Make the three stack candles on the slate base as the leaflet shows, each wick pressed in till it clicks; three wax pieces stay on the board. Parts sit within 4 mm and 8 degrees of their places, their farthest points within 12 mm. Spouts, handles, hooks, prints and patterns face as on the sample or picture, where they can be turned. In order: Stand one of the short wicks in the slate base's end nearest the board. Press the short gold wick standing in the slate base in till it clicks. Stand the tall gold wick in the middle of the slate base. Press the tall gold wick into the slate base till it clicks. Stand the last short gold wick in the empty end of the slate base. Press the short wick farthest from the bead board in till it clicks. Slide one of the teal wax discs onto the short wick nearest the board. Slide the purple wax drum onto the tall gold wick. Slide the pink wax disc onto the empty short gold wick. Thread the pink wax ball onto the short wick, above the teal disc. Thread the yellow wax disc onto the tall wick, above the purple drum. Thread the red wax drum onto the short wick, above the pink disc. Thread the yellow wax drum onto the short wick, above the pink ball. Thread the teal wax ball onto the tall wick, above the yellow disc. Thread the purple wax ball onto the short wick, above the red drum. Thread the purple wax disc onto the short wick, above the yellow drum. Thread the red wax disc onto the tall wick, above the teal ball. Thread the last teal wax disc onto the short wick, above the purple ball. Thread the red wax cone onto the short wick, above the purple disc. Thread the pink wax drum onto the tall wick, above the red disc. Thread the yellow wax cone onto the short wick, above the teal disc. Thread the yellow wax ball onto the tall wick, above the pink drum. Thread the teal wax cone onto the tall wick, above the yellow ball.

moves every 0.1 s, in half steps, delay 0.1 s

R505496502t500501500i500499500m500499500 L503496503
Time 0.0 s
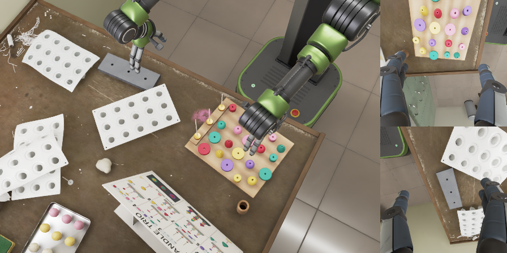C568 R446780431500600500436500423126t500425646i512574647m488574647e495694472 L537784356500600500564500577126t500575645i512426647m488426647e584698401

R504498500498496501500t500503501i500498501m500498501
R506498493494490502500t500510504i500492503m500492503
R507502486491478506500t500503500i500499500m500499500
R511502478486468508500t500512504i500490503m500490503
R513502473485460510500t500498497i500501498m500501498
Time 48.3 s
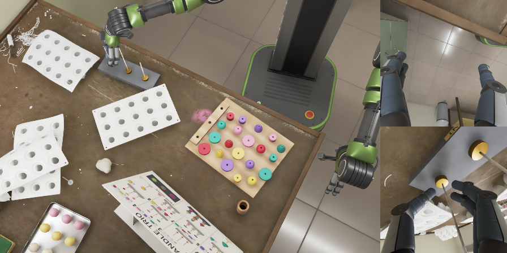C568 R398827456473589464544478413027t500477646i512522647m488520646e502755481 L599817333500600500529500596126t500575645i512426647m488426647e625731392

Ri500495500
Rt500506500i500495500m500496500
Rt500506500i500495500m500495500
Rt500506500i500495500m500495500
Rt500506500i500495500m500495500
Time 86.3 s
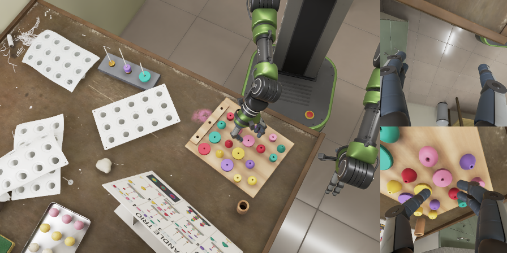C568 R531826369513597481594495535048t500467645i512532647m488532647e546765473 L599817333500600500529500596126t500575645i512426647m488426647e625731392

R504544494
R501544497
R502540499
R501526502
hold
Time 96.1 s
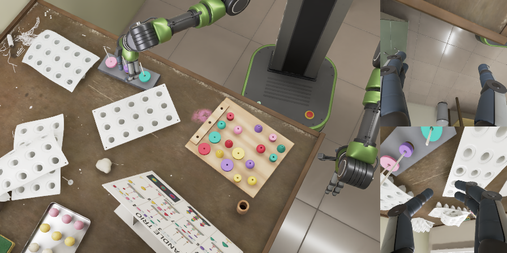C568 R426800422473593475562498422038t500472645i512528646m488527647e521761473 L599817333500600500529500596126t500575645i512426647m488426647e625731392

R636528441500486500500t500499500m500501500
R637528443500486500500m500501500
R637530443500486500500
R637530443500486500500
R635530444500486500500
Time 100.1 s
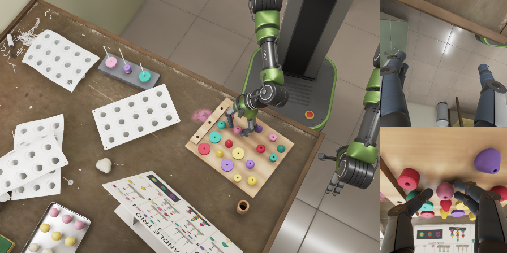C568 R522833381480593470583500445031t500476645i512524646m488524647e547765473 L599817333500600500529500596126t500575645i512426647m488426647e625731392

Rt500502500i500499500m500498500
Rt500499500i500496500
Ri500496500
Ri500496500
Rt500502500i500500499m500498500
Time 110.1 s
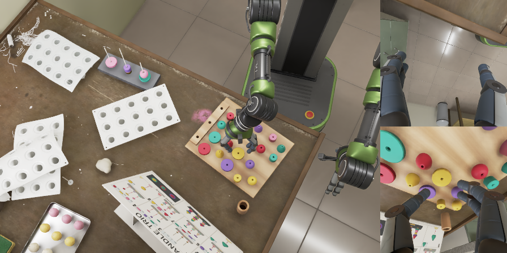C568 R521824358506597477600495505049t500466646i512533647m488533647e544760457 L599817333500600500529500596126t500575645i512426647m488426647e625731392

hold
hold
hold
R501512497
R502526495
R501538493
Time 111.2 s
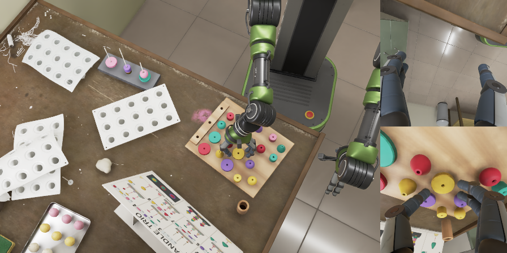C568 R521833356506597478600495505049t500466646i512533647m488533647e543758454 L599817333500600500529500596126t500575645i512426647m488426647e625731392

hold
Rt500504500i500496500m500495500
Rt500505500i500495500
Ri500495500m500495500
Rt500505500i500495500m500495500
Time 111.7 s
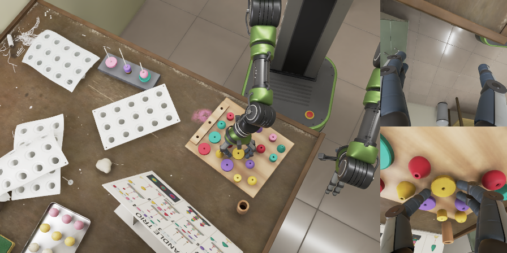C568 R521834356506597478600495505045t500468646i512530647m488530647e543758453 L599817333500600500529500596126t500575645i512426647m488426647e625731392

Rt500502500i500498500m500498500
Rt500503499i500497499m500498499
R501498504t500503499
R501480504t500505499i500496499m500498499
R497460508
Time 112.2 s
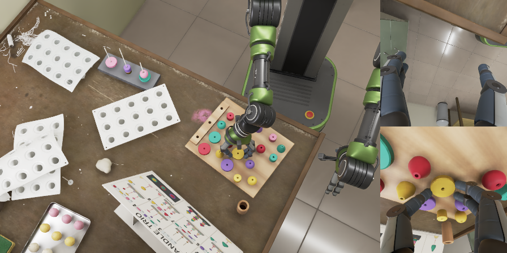C568 R521834356506597478600495505038t500471645i512528647m488525646e543758454 L599817333500600500529500596126t500575645i512426647m488426647e625731392

R472444526
R445440550500502500500
R418442574
R403446586500504500500
R397450593
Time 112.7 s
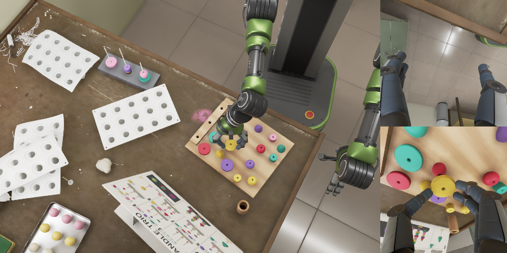C568 R510823365506597478600495503038t500472645i512528647m488524646e541762463 L599817333500600500529500596126t500575645i512426647m488426647e625731392

R394452596
R394454596500502500500
R394454596500504500500
R394454596
R394454596
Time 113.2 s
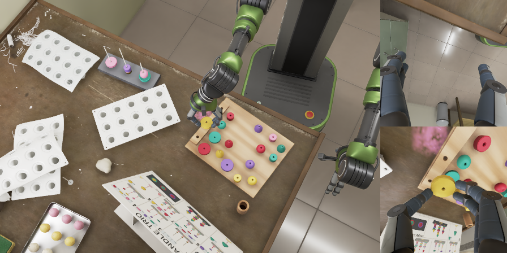C568 R491815382506597477600494502038t500472645i512528647m488524646e539764473 L599817333500600500529500596126t500575645i512426647m488426647e625731392

R394454596501504502500
R394454596
R393454594
R393454594501504502500
R394452596
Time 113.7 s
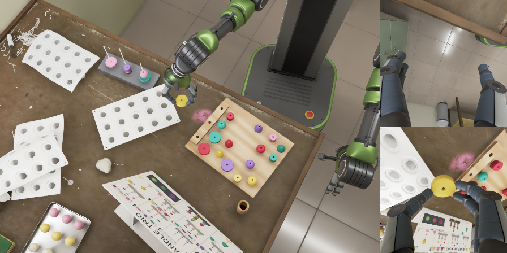C568 R467805402505597477600495499038t500472645i512528647m488524646e537765480 L599817333500600500529500596126t500575645i512426647m488426647e625731392

R394452596
R394452596500502500500
R394452596500504500500
R394454596
R394454596501504502500
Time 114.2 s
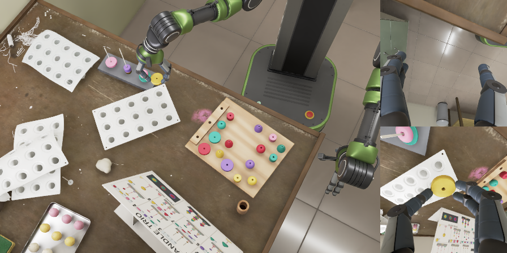C568 R445796420505597477600494497038t500472645i512528647m488524646e529764480 L599817333500600500529500596126t500575645i512426647m488426647e625731392

R394454596
R394452596501504502500
R396454596
R401460591
R419476578502502499500
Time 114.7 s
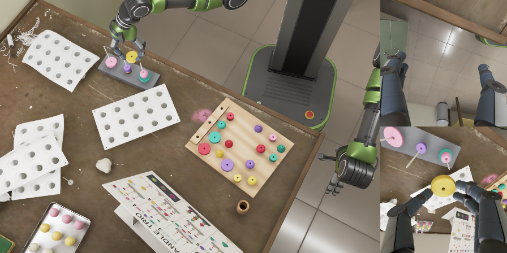C568 R424788439504597477600495495038t500472645i512528647m488524646e516760480 L599817333500600500529500596126t500575645i512426647m488426647e625731392

R438490559
R463498536500502500500
R482498520501502502500
hold
hold
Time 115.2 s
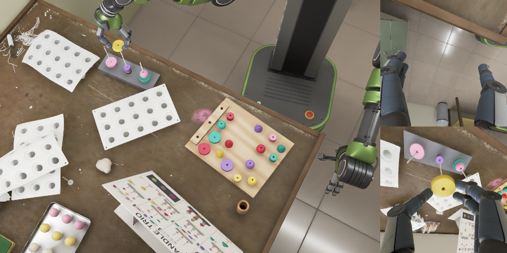C568 R415787446504597477600494494038t500472645i512528647m488524646e509758481 L599817333500600500529500596126t500575645i512426647m488426647e625731392

hold
R503498501
hold
hold
R504498500
R506496500
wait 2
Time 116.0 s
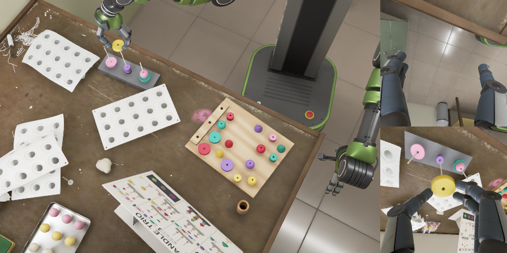C568 R416787446504597477600495494038t500472645i512528647m488524646e510758481 L599817333500600500529500596126t500575645i512426647m488426647e625731392

R503498501
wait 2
R501506502
R500514500
R501522502t500502500i500495499
R501526502
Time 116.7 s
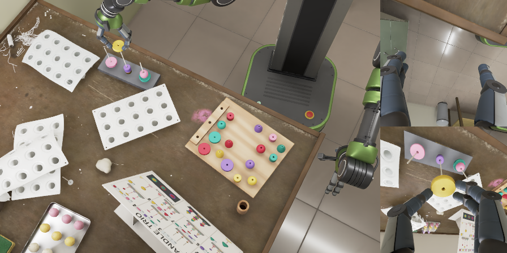C568 R415788446504597477600495494038t500472645i512528647m488524646e510758481 L599817333500600500529500596126t500575645i512426647m488426647e625731392

R503532501
R503542501
R503560503496500501500
R503580503490500502500
R502596506484500502500
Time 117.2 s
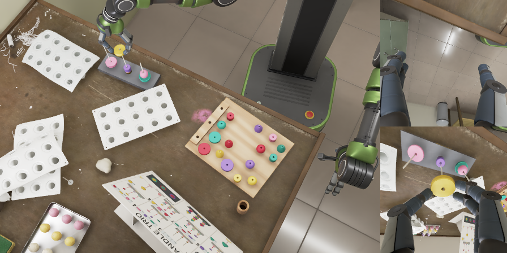C568 R415797446504597477600495494038t500471646i512528647m488524646e512759482 L599817333500600500529500596126t500575645i512426647m488426647e625731392

R502602506479500502500
R503602507481500501500
R502594506484500502500
R503576503
R503556503i500497499
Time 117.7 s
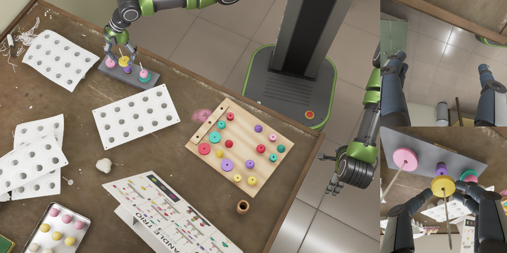C568 R415817446504594465600494495038t500471646i512528647m488524646e515761485 L599817333500600500529500596126t500575645i512426647m488426647e625731392

R503532503t500501500i500499500
Rt500499500i500501500m500501500
Rt500498500i500502500m500503500
Rt500496500i500503500m500504500
Rt500495500i500504500m500505500
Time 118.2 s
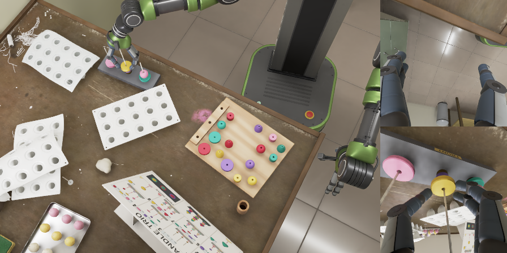C568 R415822447503593464600495495040t500470646i512530647m488525646e515761485 L599817333500600500529500596126t500575645i512426647m488426647e625731392

Rt500497500i500503500m500505500
Rm500505501
hold
hold
R503476501
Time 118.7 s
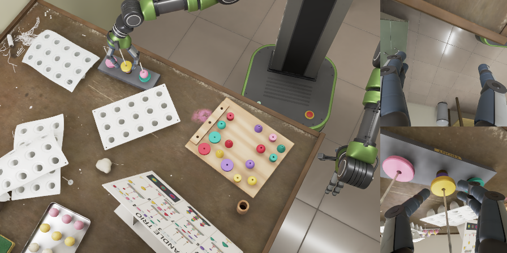C568 R415823447503593464600495495049t500466646i512533647m488532647e515761485 L599817333500600500529500596126t500575645i512426647m488426647e625731392

R503452501
R503416501
R503386501500498500500
R503362501500496500500
R506352498i500499500
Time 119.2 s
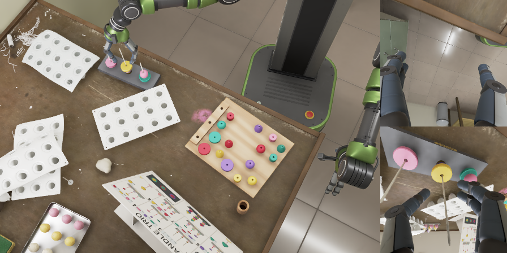C568 R415807447503593464600495496049t500466646i512533647m488532647e515761485 L599817333500600500529500596126t500575645i512426647m488426647e625731392

R522356491498494501500
R543370478498492501500t500501500m500499500
R576414463498490501500i500499500
R604462448500488500500
R622510438500488500500t500504499i500497499m500497499
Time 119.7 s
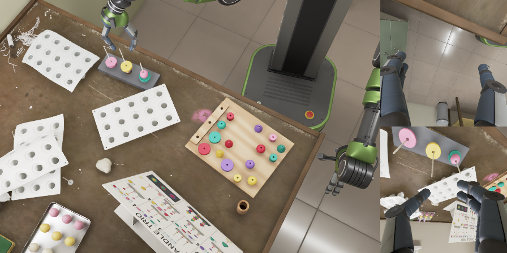C568 R425785442504593464600496501048t500467646i512532647m488532647e518762484 L599817333500600500529500596126t500575645i512426647m488426647e625731392

R627534436500490500500t500502500i500498500m500498500
R627548436498490501500t500503500i500497500m500497500
R627552436499490503500
R627554436499490503500t500503500i500498500m500498500
R627556436498490501500t500501500
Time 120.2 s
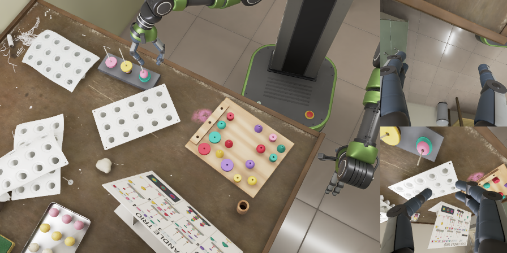C568 R450794429505593465600497508041t500471645i512529646m488528647e538766488 L599817333500600500529500596126t500575645i512426647m488426647e625731392

R627556436498490501500
R627554436498490501500
R627554436500490500500t500503500i500498500m500497500
R625554437500490500500t500502500m500498500
R625556437498490501500t500503500i500498500m500498500
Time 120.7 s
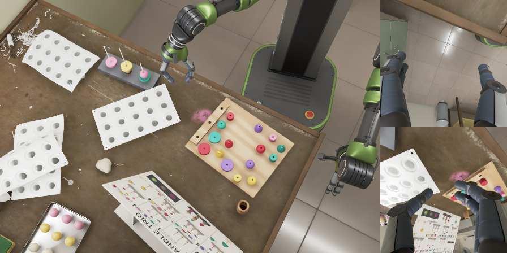C568 R475805416507593465599498514037t500473645i512527646m488526646e551766496 L599817333500600500529500596126t500575645i512426647m488426647e625731392

R625556437498490501500t500501500i500498500m500499500
R627556436498490501500t500503500i500498500m500498500
R627554436498490501500t500501500i500498500
R624554438498490501500t500503500i500498500m500498500
R619552442498490501500t500500501m500499500
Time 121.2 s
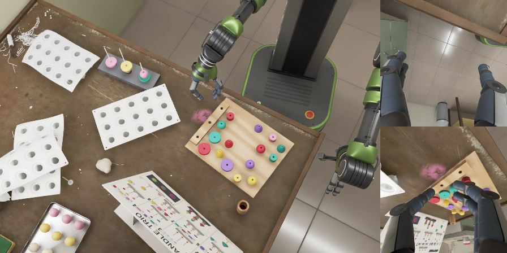C568 R500816403508593465598499521032t500476645i512524646m488524646e553766503 L599817333500600500529500596126t500575645i512426647m488426647e625731392

R601544451498490501500t500499500
R579534462t500499500
R549520476
R526510490500498500500
hold
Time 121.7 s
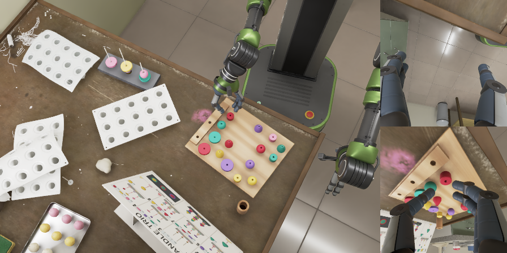C568 R514823396509593465597500525031t500475646i512524646m488524646e550766503 L599817333500600500529500596126t500575645i512426647m488426647e625731392

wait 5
R499500503
hold
hold
hold
R501510497
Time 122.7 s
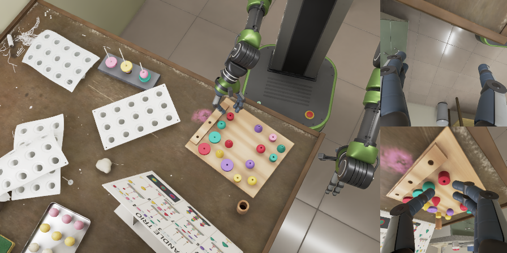C568 R514823396509593465597500525031t500475646i512524646m488524646e550766503 L599817333500600500529500596126t500575645i512426647m488426647e625731392

R502524495
R503536492
R504540494
R503540497
R502536499
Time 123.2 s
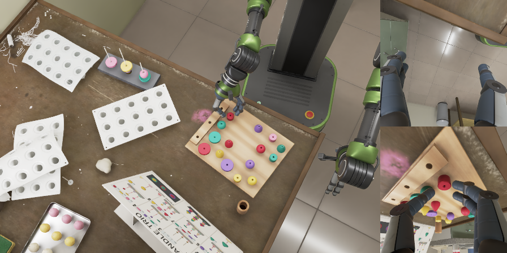C568 R515830395509593465597500525031t500475646i512524646m488524646e549766501 L599817333500600500529500596126t500575645i512426647m488426647e625731392

R501526502
R501514502
hold
Rt500504500i500496500m500496500
Rt500508500i500493500m500492500
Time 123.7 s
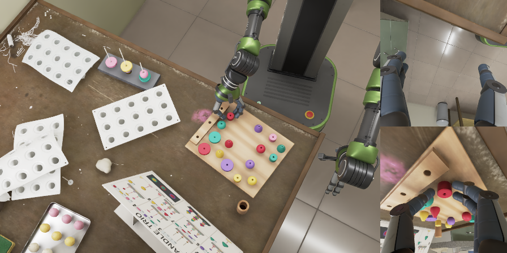C568 R515833395509593465597500525030t500476646i512523646m488523646e549766501 L599817333500600500529500596126t500575645i512426647m488426647e625731392

Rt500504499i500498500m500498500
Rt500503500i500498500m500498500
Rt500499500i500495500m500501500
Ri500495500
Rt500501500i500501500m500499500
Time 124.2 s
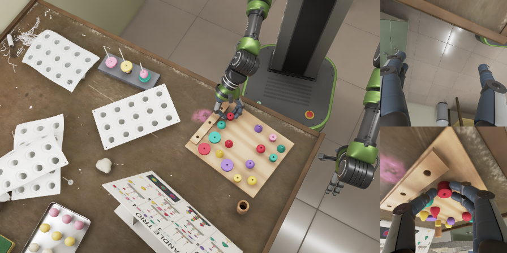C568 R515833395509593465597500525023t500479646i512518647m488520647e549766501 L599817333500600500529500596126t500575645i512426647m488426647e625731392

Rt500505498i500500499m500497499
R501496502t500506498
R501480502i500497499m500497499
R500458504m500496499
R499428518500504500500t500504499i500496499m500495499
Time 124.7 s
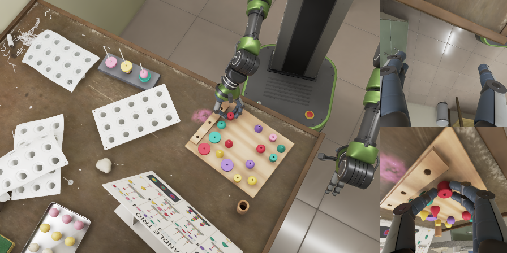C568 R515831395509593465597500525021t500481645i512519646m488520647e549766501 L599817333500600500529500596126t500575645i512426647m488426647e625731392

R494404533500510500500t500505499i500495499
R485388549500516500500
R473382562500520500500t500506498m500494498
R453390571500526500500t500507498i500495498
R433406574500532500500t500508497m500493498
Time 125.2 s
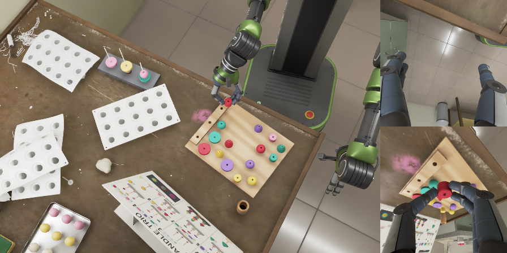C568 R512813402506593464599500517020t500481645i512518646m488519646e551765507 L599817333500600500529500596126t500575645i512426647m488426647e625731392

R409430575500538500500i500494498
R394450575500540500500
R383464573500542500500
R378474573502542499500
R376478571501542502500
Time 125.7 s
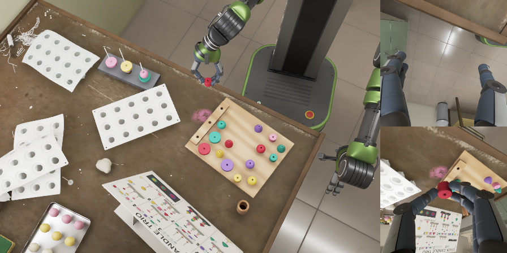C568 R490800418497593464599499488019t500482645i512518646m488519646e556765506 L599817333500600500529500596126t500575645i512426647m488426647e625731392

R376480571503542501500
R375480570501542502500
R373480570501542502500
R373480570501542502500
R374480572501542502500
